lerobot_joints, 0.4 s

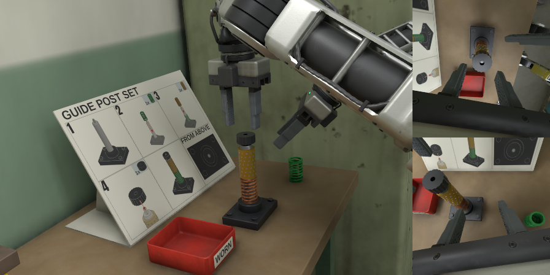R joints 108 43 -105 121 -121 56 65, 493 -72 154, 63 31 -71, 45 -89 0, 58. L joints 121 3 -118 58 130 -87 140, 521 23 212, 0 0 -100, -100 -7 0, 50. Torso joints 374. Camera 6 659 454, 66 -68 -31, -74 -67 -9
{"right_j1.pos": 107.6, "right_j2.pos": 42.6, "right_j3.pos": -104.6, "right_j4.pos": 121.0, "right_j5.pos": -120.7, "right_j6.pos": 56.0, "right_j7.pos": 65.2, "right_grip.pos": 53, "left_j1.pos": 121.2, "left_j2.pos": 2.9, "left_j3.pos": -118.5, "left_j4.pos": 58.2, "left_j5.pos": 130.1, "left_j6.pos": -87.0, "left_j7.pos": 139.8, "left_grip.pos": 45, "t1.pos": 373.6}

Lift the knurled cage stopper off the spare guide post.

{"right_j1.pos": 107.6, "right_j2.pos": 42.6, "right_j3.pos": -104.6, "right_j4.pos": 121.0, "right_j5.pos": -120.6, "right_j6.pos": 56.0, "right_j7.pos": 65.1, "right_grip.pos": 53, "left_j1.pos": 118.6, "left_j2.pos": 1.6, "left_j3.pos": -120.2, "left_j4.pos": 59.3, "left_j5.pos": 129.6, "left_j6.pos": -82.9, "left_j7.pos": 138.9, "left_grip.pos": 45, "t1.pos": 373.4}
